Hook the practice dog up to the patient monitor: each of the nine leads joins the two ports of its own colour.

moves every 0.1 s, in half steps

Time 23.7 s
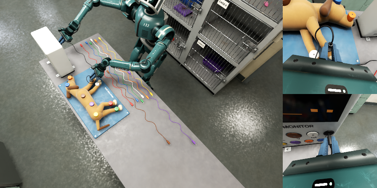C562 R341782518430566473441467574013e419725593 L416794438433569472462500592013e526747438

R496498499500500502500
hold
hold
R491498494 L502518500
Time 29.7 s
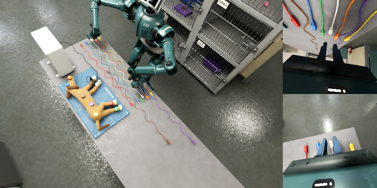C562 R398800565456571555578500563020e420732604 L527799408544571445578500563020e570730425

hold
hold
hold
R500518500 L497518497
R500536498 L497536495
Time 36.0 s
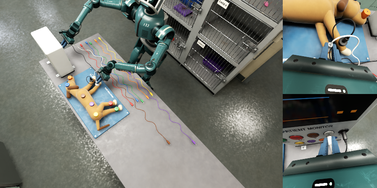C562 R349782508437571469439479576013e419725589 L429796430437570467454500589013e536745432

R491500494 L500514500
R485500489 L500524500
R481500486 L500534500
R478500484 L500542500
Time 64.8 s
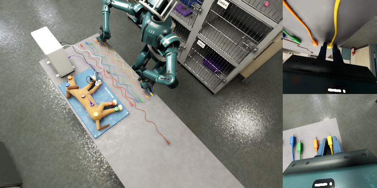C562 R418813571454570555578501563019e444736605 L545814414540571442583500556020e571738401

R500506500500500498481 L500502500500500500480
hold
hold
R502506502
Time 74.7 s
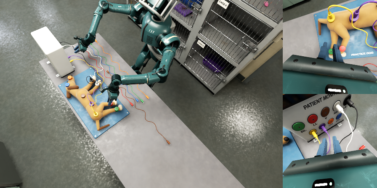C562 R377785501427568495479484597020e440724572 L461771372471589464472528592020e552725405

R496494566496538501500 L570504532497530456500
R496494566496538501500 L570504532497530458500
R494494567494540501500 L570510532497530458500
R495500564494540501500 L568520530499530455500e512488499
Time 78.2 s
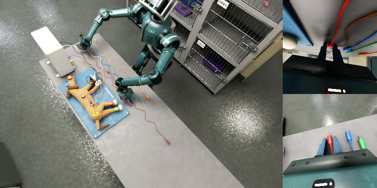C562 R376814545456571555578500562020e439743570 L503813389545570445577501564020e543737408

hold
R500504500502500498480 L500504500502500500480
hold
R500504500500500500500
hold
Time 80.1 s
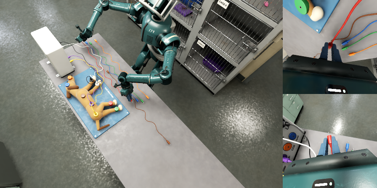C562 R374786539437569536545495589013e440726583 L500793390522589461545527585013e559727403

R498436472506462499500 L484450503504472540500
R500440463506460499500 L482448504505470542500
R506452452504462499500 L478450503503470542500
R512464440504462499500 L472454502503470542500
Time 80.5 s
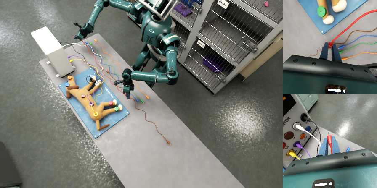C562 R375774531429568519518491598013e441720588 L495782391501594466516533593013e569725401

R516480431506462501500 L460462503505470542500
R519492426506460501500 L449468503505470542500
R519500424504460499500 L443482502504470540500
R519500426504462499500 L441496502503470540500
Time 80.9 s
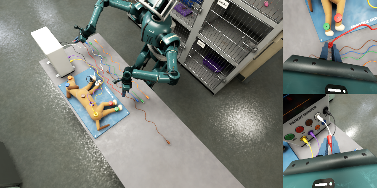C562 R379772515426568501489487599013e441718585 L485776391480592467485530594013e571725401

R513502426506462499500e500494473 L441508500503470542500
R504502425506462499500 L443516500503472542500e498510500
R489498429504460499500 L449526501503472542500
R476498436504462501500 L457530501503470542500
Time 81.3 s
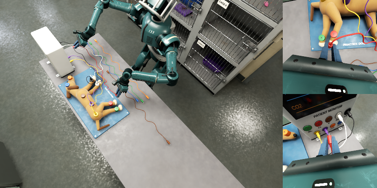C562 R379773500429568483462483591013e441719580 L473780391461584463458519589013e570728401

R468498446504460501500 L467536501505470544500
R466500456504462501500 L475532499505472542500
R474500473504470499500 L484522499503476534500
R483500485504478499500 L487512499501482524500
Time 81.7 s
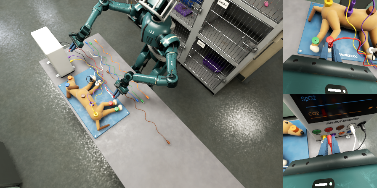C562 R373773492435570468441481578013e440721576 L468786391446573457439502579013e571734401

R492498493502488502500 L494506499501490512500
hold
R500500500500500500500
hold
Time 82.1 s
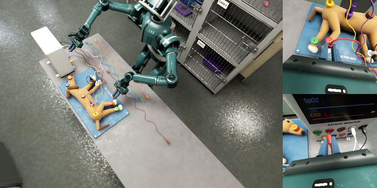C562 R372773491436569467438480576013e440721576 L468786391445571455437500577013e571735401

hold
hold
R496518501 L487502488
R492536502 L473506477
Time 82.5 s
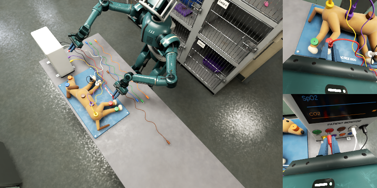C562 R372775491436570467438480576013e440722575 L466786390446571455437500577013e570735401

R486546501 L465512471
R483540497502500500500 L468514474500500502500
R484526493 L480514484
R486508491 L493516495
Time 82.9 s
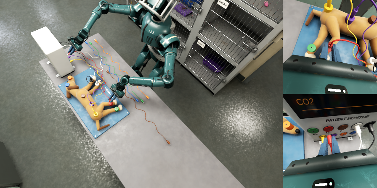C562 R368782491437570467438480576013e440726572 L461789385445571455437499577013e565737401

R488498492 L500516498498500500500
R490498492 L502514500
R490500492 L502514500
R490500492 L500516500
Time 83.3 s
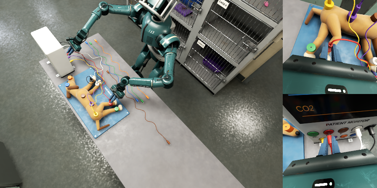C562 R366782489437570467438480576013e440727569 L461792385445570455437500577013e565738401

L500512500
hold
hold
hold
R492500493 L500516500
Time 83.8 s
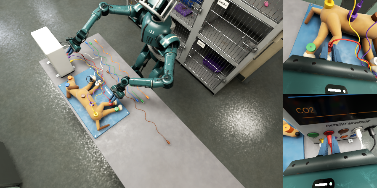C562 R366782489437570468438480576013e440728568 L461793385445570455437500577013e564739401

R485500489 L500526500
R483500485498500500500 L500532500e494504501
R478500482 L500542500
R477500480 L500544500
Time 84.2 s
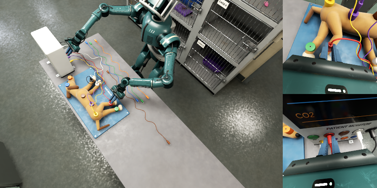C562 R364782487438571468438480576013e440729565 L461795385444568454437500577013e564739402

R477500480 L500546500
L500548502
R478500482 L500544502
R487500488 L500528502
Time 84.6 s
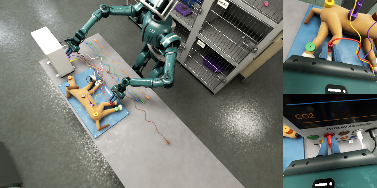C562 R364782487438572468438480576013e440729564 L461795385442567453436500577013e564740402

R495500495 L500510502
R497500497 L500506502
L500504500
hold
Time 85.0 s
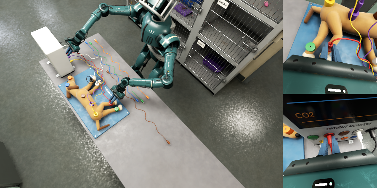C562 R364782487437571468438480576013e440728566 L461795385444569454437500577013e564739401

hold
R500500498 L500500500
R502500502 L500496500
R504500501
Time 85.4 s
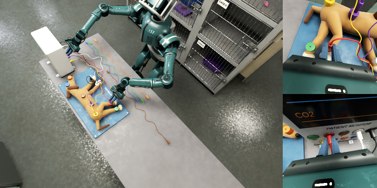C562 R364782487437570467438480576013e440728567 L461795385445570455437500577013e564739401

hold
hold
R502498500500500500500
hold
hold
L500496502500500500500
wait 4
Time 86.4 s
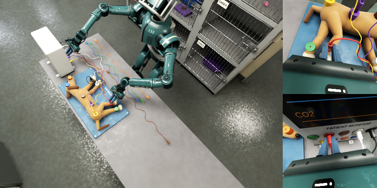C562 R364782487436570467439480576013e440728567 L461795385445571455437500577013e564739401

R500498500500500500510 L500496502500500500510
R500498500500500500507 L500496502500500500507
R500500502
hold
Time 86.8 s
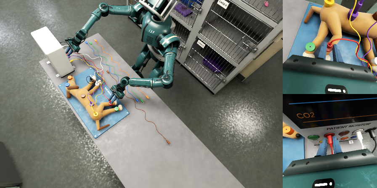C562 R364782487436570467439480576020e440728567 L460794385445570455437500577020e564739401

R500500502 L504500499
R507494505 L507494503
R519484510 L512486508500502498500
R532468518500508498500 L522476518500508492500
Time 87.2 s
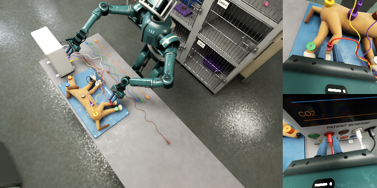C562 R366781488436570467439480576020e440727569 L462793386445571455437500578020e565738401

R540456526498518498500 L532468524498514482500
R543456538496528499500 L539468528498522470500
R540466551494536501500 L547472527496526460500
R536478562494538501500 L552478524497530458500
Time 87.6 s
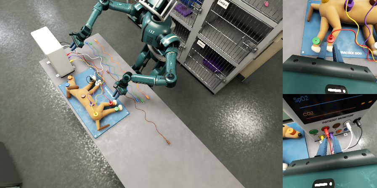C562 R375772496431569478454482587020e441719577 L470786391454580461450514586020e569733401

R531488569496538499500 L557484518497530458500
R528494574496540499500 L560490514497530458500
R526498574496540499500 L562494511495530456500
R526502574496540499500 L563496509495530458500e511478502
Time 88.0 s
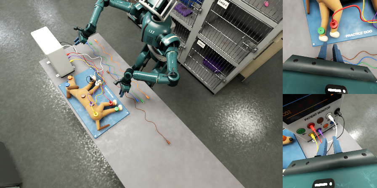C562 R381770511427568495480486597020e442717584 L482784395473590466476528593020e572729401

R527502576494540501500 L565498507497530458500
R528502576494538501500 L567498506497530458500
R526506574496538501500 L567500506495530456500
R525516570496538499500 L564504505495528456500
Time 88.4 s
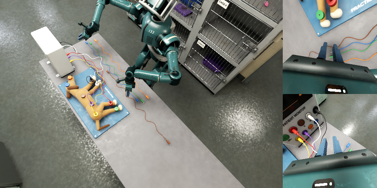C562 R387770527427568513508490599020e443717592 L497784396494594467507534594020e574726401

R525530568496540499500 L562508505495528458500
R523544560494540501500e498514509 L560514505497530458500
R522554555494540501500e496516501 L560522503497530458500
R520560547496538501500 L556530502495530458500
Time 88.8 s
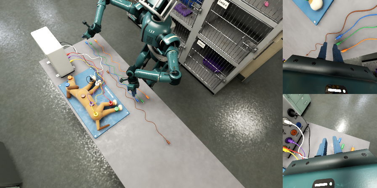C562 R391778540433568530536494593020e443720594 L510787397515591463537530588020e574726401

R517562541496538501500 L549534502495530458500
R517564539494540499500 L545538501497530458500
R516562537494538499500 L541538501497528458500
R518556535494538501500 L537536500495528458500
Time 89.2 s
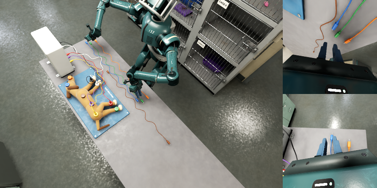C562 R395791549444570545561498579020e441726593 L520795397534583455563517576020e570728401

R516548529496536501500 L531530500496528460500
R510534520496530501500 L522520499497524468500
R506520511496520501500 L514510499497516478500
R503508505498510500500 L506504499497508488500
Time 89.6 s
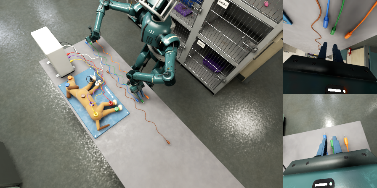C562 R397799554454571554577500564020e440731591 L525799397543572446577502564020e565729402

hold
R500500500 L500500500
hold
R500504500 L500504500
R500520500 L500520500
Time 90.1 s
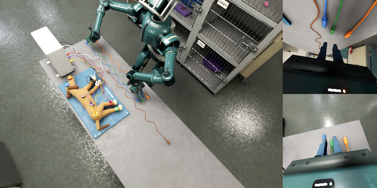C562 R398800554455571555578500563020e440731590 L525800397544571445578501563020e564730402

R500538498 L500538500
R500548498 L502548500
R500548500 L500546498
R500540500 L500540500502500502500e484512503
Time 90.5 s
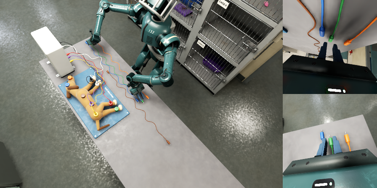C562 R398807554455571555578500563020e440735588 L525807397544571445578501563020e562734402

R500530500 L500530500
R500520500 L500520500
R500512498 L502514500
hold
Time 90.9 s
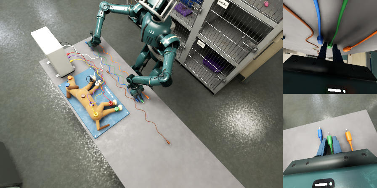C562 R398813554455571555578500563019e440738587 L525813397544571445578501563020e560735402

R500506500
R500506500500500498481 L500504500500500500480
hold
hold
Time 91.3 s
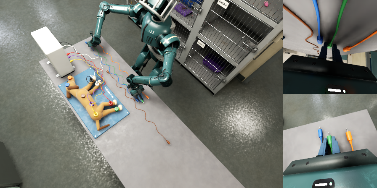C562 R397813553455571555578501563013e440738587 L525813397544571445578501563014e560735402

hold
L500504498500500500500
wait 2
R502490502 L500486498
R502468500 L500466498500498502500
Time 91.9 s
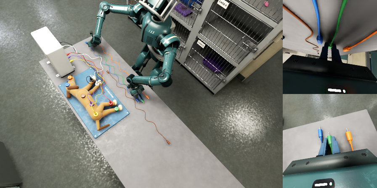C562 R398813554455571555578500563013e440738587 L525813397544571445578501563013e560735402

R498426498500490500500e505454523 L498428500502494508500
R497396497502478500500 L499400504504488518500
R495380495502466500500 L499382504506482529500
R495384495504458499500 L499388504508476535500
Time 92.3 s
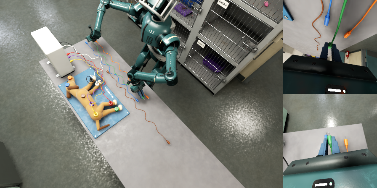C562 R397794553448571548568500574013e441727594 L525794398539578451572508569013e571727401

R492390493504452499500 L495396503506472540500
R494408493504452499500 L495412503506472540500
R495434495504460501500 L497438503505478532500
R497460497504470501500 L497462503505484523500
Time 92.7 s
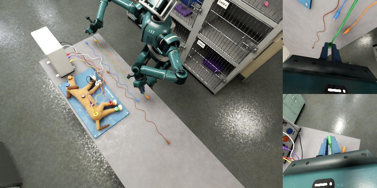C562 R396774552435569530540497592013e447720607 L524775398524589461554522582013e584724402

R497484497502484500500 L496484501503492512500
hold
R500500498
hold
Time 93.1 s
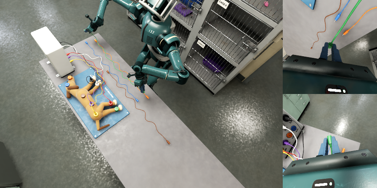C562 R396772551433569526533496594013e448719609 L524773399520590462549524584013e586724402

hold
B500502504
B499508518
L502500498 B498516535
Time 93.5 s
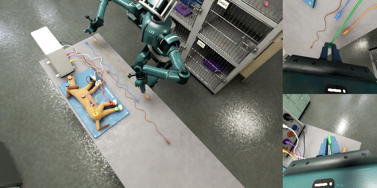C562 R396772548433570525532497595013e447719606 L527773397521590462548524584013e589724402

B496522548
B496522547
B498516536
B499508518
